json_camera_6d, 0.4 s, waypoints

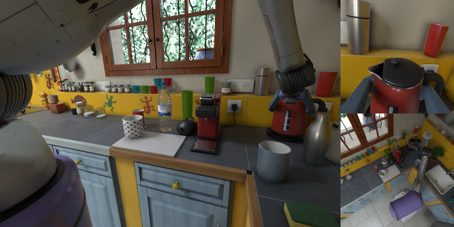R 634 -27 823, 58 22 79, 79 10 -61, 131. Camera 404, -5 -96 -29
{"arm": {"position": [0.634, -0.027, 0.823], "rotation": [0.207, -0.971, 0.117, 0.788, 0.095, -0.608], "gripper": 0.131}}

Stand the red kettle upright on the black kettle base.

{"arm": {"position": [0.631, -0.038, 0.823], "rotation": [0.234, -0.961, 0.150, 0.788, 0.098, -0.608], "gripper": 0.121}}
